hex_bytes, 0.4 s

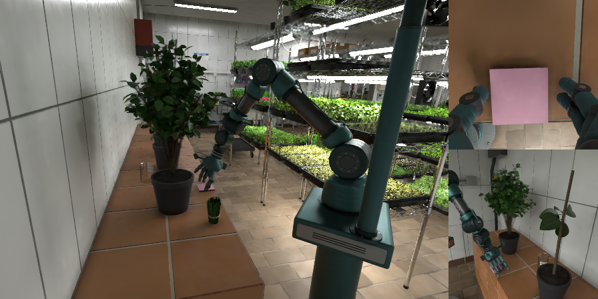R -80 495 1137, -37 93 -6, -28 -4 96, 86, tips 0 -53 144, 35 103 129, 12 51 147, -12 51 147, -35 103 129. Camera 522, 1 27 96, 100 -4 0

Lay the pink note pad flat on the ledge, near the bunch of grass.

7DF8088578008008005568008158028008008008007E47F68007F07FD800800800
